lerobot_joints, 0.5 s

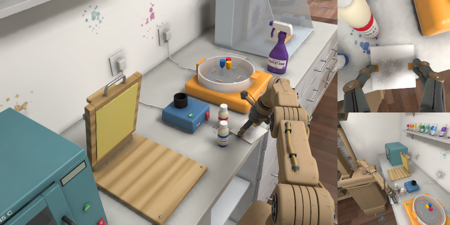R joints 60 81 29 2 65 10, 367 -401 18, 38 -10 -92, -13 -99 5, 79, tips 0 -48 122, 10 45 123, -10 46 123. Torso joints 530. Camera -7 379 744, 55 -57 -61, -75 -66 -6
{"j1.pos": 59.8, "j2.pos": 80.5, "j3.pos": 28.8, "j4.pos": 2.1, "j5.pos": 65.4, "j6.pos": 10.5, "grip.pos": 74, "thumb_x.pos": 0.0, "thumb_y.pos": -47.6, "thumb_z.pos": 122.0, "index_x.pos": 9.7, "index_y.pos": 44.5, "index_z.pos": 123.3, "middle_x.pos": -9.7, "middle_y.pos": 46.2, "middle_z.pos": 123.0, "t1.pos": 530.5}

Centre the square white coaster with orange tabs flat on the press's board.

{"j1.pos": 59.8, "j2.pos": 80.8, "j3.pos": 28.6, "j4.pos": 2.0, "j5.pos": 65.1, "j6.pos": 10.6, "grip.pos": 53, "thumb_x.pos": 0.0, "thumb_y.pos": -42.2, "thumb_z.pos": 122.8, "index_x.pos": 9.7, "index_y.pos": 39.2, "index_z.pos": 123.3, "middle_x.pos": -9.7, "middle_y.pos": 42.9, "middle_z.pos": 122.9, "t1.pos": 530.3}
